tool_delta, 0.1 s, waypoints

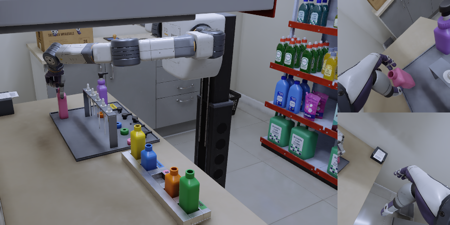R -498 315 1735, 0 100 0, -90 0 -43, 96, tips 15 -12 123, 21 106 124, 4 106 125, -13 107 122, -28 104 102. L -461 517 1419, 0 100 0, 39 0 -92, 58, tips 15 -11 125, 24 -86 126, 6 -82 125, -10 -40 66, -21 -39 59. Base. Camera 640, 1 39 92, 100 -1 0

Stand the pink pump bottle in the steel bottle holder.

R500500500t500500500 L500500509500500500495t500498500i500502500m500504500r500500500l500500500 B500500500
